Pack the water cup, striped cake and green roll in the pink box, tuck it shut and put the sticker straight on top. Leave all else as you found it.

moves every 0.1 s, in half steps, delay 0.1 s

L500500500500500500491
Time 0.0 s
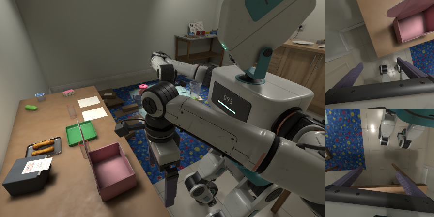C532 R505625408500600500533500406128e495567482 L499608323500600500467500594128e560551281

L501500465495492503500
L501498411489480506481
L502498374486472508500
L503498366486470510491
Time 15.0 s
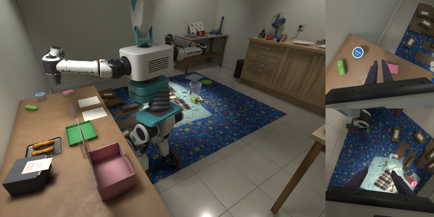C532 R511630651493599514424485563087e583581612 L303629543464592515541502591016e358568464

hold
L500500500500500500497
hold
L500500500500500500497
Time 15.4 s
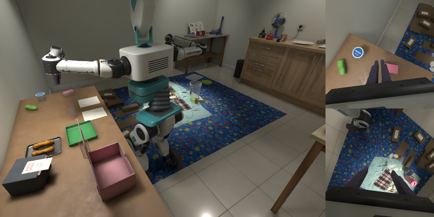C532 R511630651493599514424485563087e583581612 L303629543464592515541502591010e358568464

hold
L485500491500494500528
L452504472502480502500
L423506455501468506540
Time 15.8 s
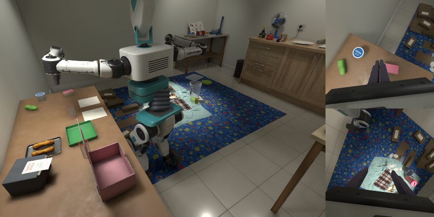C532 R511630651493599514424485563087e583581612 L301629542463592514540502592003e358568464

L413506446503464507540
L412504448502464509540
L412504448504464509532
L427504455502470509500
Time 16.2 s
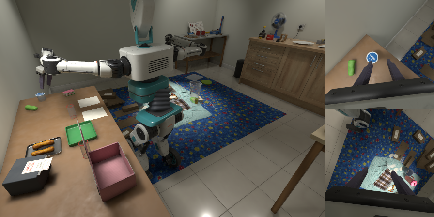C532 R511630651493599514424485563087e583581612 L281630530456590504512501599074e357570468

L462502476501484506500
L491500496
hold
hold
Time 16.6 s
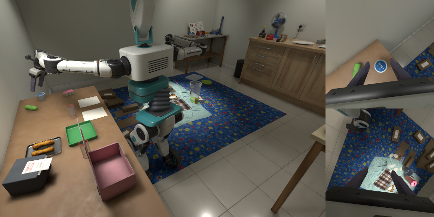C532 R511630651493599514424485563087e583581612 L274630525453588500501500600076e356570470

L500526500
L500550500500500500497
L500558498
L502552500e500510500
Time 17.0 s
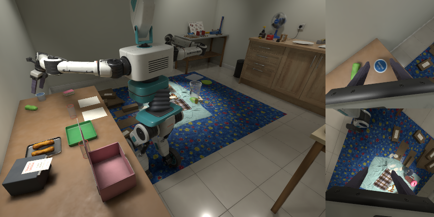C532 R511630651493599514424485563087e583581612 L274637525453588500501500600076e356573470

L502542500
L500530502
L500516500500500500497
hold
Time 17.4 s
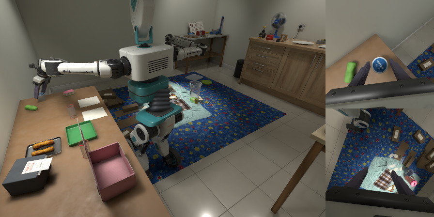C532 R511630651493599514424485563087e583581612 L274646525453588500501500600070e356574470

L500500500500500500497
hold
L500500500500500500497
hold
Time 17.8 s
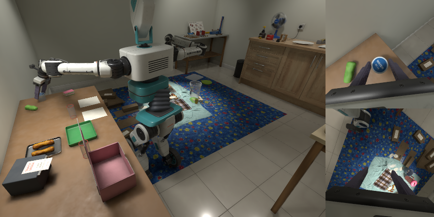C532 R511630651493599514424485563087e583581612 L274646525453588500501500600067e356575470

L500500500500500500497
L500500500
L500500500500500500497
hold
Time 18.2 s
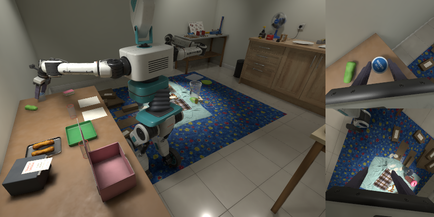C532 R511630651493599514424485563087e583581612 L274646525453588500501500600061e356575470

L500500500500500500497
hold
R509500506500506502473
R534502527501524504500
R554506545500540508500
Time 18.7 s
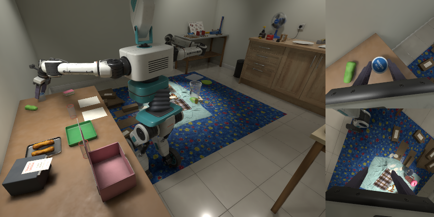C532 R511630651493599514425485565087e583581612 L274646525453588500501500600057e356575470

R563506553500546510500
R565506553502548511500 L500490500
R563504553502548511500 L500460500
R565504551502548511500e510508478 L507436505500502498500
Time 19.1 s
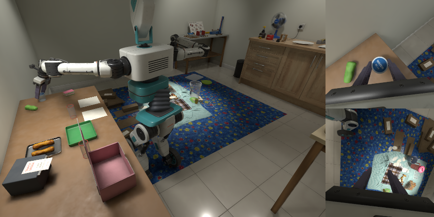C532 R524631662491598517451480585060e588582604 L274645525453588500501500600057e356574470

R565506551502546511500e507510483 L527434517499512496500
R563506553502546511500e507508485 L553446533497522495500
R563506553500546510500e503504493 L578464550497532493500
R565506551500546512500e500504498 L594482561498538491500
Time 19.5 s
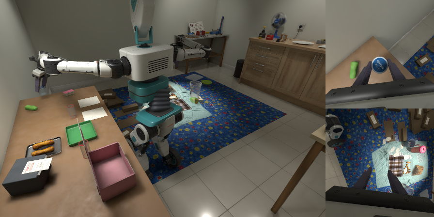C532 R540632675489597522491477597060e590584600 L282631531456590505513501599057e357569466

R563506553502546513500 L602488564498542491500
R563504553502546513500 L604488565497544493500
R564504551499546514500 L604486565499544494500
R564506551499546514500 L604488565499544494500
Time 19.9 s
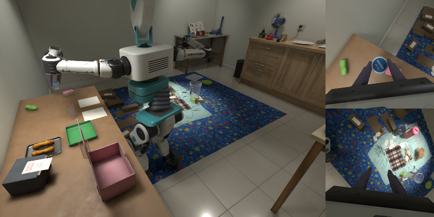C532 R553633685488596525523478595060e589584600 L301628543462592514540502592057e358569464

R563506553499546514500e491502517 L603488567501544494500e501486506
R561506553499544514500e487506524 L603488567503544496500
R562504551499542514500 L602486564502544498500
R558504548500542512500 L604486565502544498500
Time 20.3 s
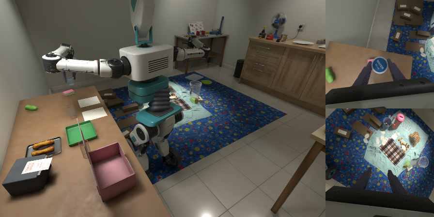C532 R568635698485595528560486579060e587583606 L327625559473592527571500571057e357566467

R554504545500540512500 L602486564504544499500
R551504542500536512500 L602486564506544499500
R546504537500532512500 L602486564508542502500
R540504534500528510500 L604484565507542503500
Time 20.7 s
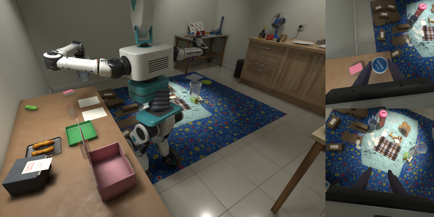C532 R579635706484594531579493561060e583582611 L347623571482592536588499547057e357565472

R537502530500524508500 L604484565509542504500e499486547
R530502524499520506500 L589488554507538503500e501484539
R516502513500512502500 L549492530506522503500e500494520
L513496509
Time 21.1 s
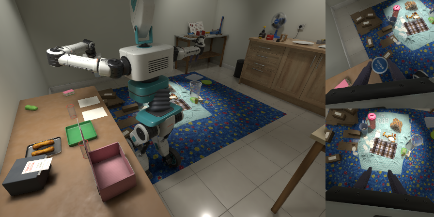C532 R587636713483593533590500544060e578580619 L370619585492589546599500515057e356562482

hold
hold
L500500500
B499500504
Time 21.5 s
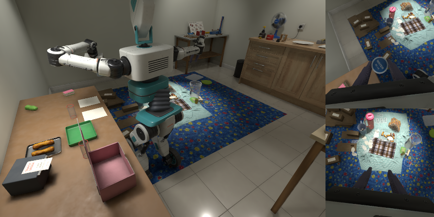C532 R587636713484593534590500543060e578580618 L370619586493588547599500515057e356562481

B498500509
B497500515
B496500520
R498498502 B494500526
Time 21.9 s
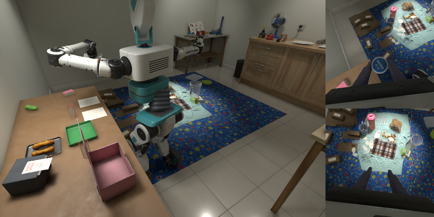C532 R582636716483593533589500546060e575580621 L369619581491588546598500518057e359562475

B493500532
L498498498 B492500537
L498500498 B491499541
R498500500 B490499546
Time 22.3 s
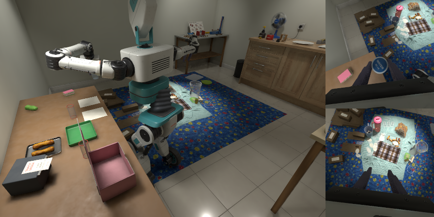C532 R566636722480593532584500554060e568580626 L365619569487588545596500527057e364562464

B489499551
B488500556
R500500500 B487500560
R500500500 B487499564
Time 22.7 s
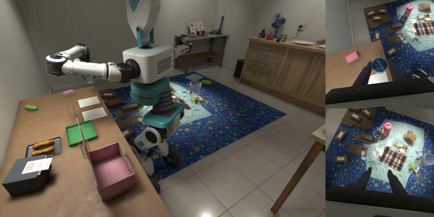C532 R536636729476593528575500566060e553580635 L362619547480588543591500541057e377562442

B486499567
B485499570
L500498498500498500500 B484499574
B483499577
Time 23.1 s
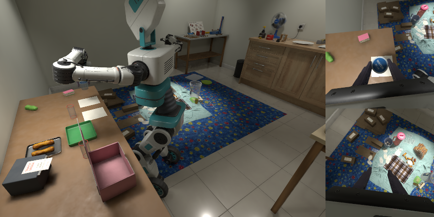C532 R491636730470593522558499582060e526580644 L364619513471588537579500561057e407562412

R498500500 B483499578
B483499580
L500500500 B483498582
B482498583
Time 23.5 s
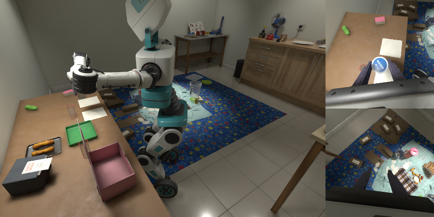C532 R450636723466593515539500592060e507580645 L373619483463588530564500577057e431562396

B482499584
B482499585
B482499585
B482498584
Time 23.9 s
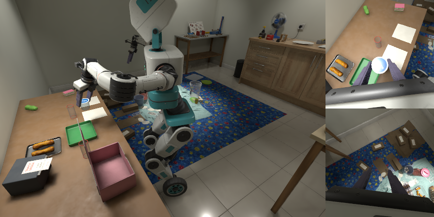C532 R399636698463593505511499599060e472580640 L394619447456588518539500592057e481562379

B482498583
B482499583
B483499581
B483499579
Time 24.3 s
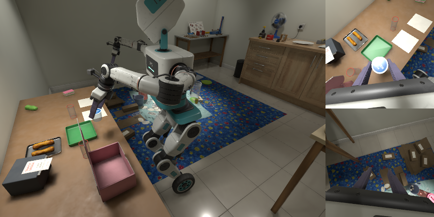C532 R362636666463593495485500599060e448580628 L421619421453588506514500599057e522562378

B483499577
B484499575
B485499572
L500500500500500498500 B485499568
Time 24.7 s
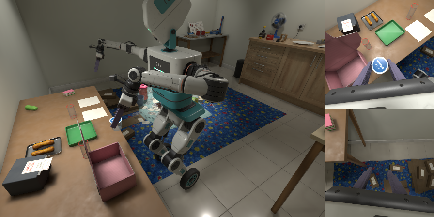C532 R339636634465593487465499594060e433580616 L448619406453588497493500600057e550562383

R500500502 B486499565
B487499561
B488499557
B489499553
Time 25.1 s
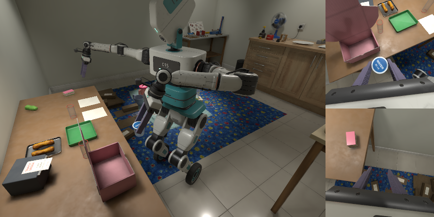C532 R322636594469593480445499584060e416580596 L478619397455588487471500596057e586562398

R502500502 L498500502 B490500548
B491500543
B491500538
B492500533
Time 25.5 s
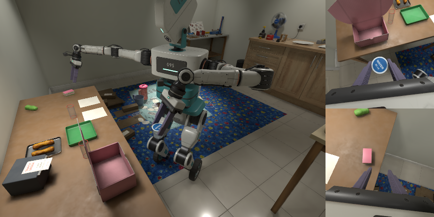C532 R316636567472593476434499575060e409580583 L499619394458588480458500591057e604562410

R500500502 B494500528
B496500523
B497500517
R499500504 L498498500500502500500 B497500511
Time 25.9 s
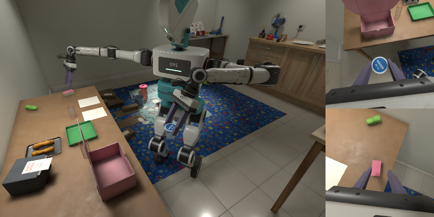C532 R314636552474593474428499569060e406580576 L510619394459588477450500587057e613562418

R501500504498500500500 B498500505
hold
hold
L500500500
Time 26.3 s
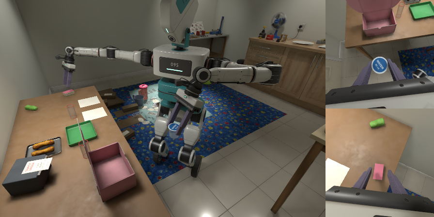C532 R314636550474593472427500568060e406580576 L512619394459588477450500587057e614562419

hold
hold
R499526496500500500497
R498552491500498500496
R500558492
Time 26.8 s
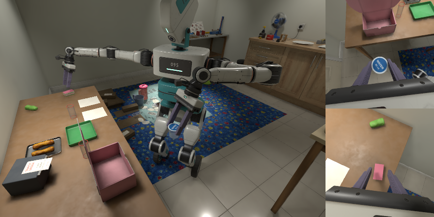C532 R314640549474593472427500568060e406581575 L512619394459588477450500587057e614562419

R500552498
R502542500
R500530500500500500497
R500514500
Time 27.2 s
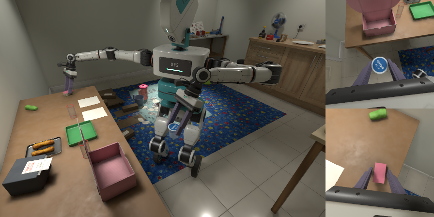C532 R314651548475593472426500568053e405581575 L512619394459588477450500587057e614562419

R500504502500500500497
hold
R500500500500500500497
hold
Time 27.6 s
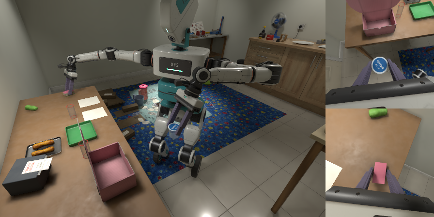C532 R314652549475593472426500568050e405581575 L512619394459588477450500587057e614562419

R500498500500500500497
hold
R500500500500500500497
hold
